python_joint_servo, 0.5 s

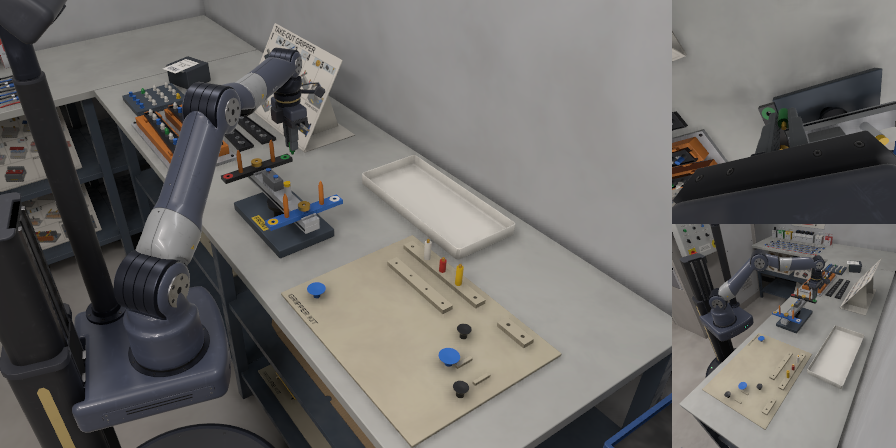R joints -51 55 35 0 89 36, 454 482 164, 0 1 -100, 26 -97 0, 14. Torso joints 486. Camera 144 -961 972, 23 77 -59, 95 -30 -3
arm.servo_j([-0.884, 0.968, 0.613, 0.001, 1.552, 0.623])
arm.gripper.move(0.014)
torso.move(0.486)

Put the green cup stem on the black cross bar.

arm.servo_j([-0.929, 1.016, 0.566, 0.004, 1.549, 0.668])
arm.gripper.move(0.000)
